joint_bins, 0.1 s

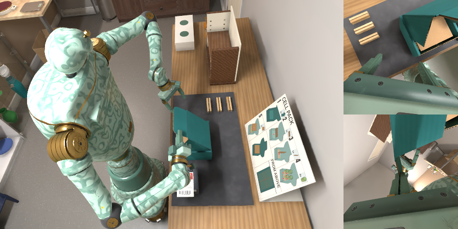R joints 19 36 -32 100 146 -69 64, 387 -66 253, -1 100 0, -63 0 -77, 2. L joints 92 51 -122 133 57 -66 81, 373 166 171, 40 -21 -89, -60 -80 -8, 96. Torso joints 492. Base. Camera 471 -601 1158, -11 57 -81, 99 2 -12

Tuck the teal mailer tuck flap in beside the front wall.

123 125 133 128 125 124 110 0 139 123 124 121 153 134 92 223 128 128 128 128
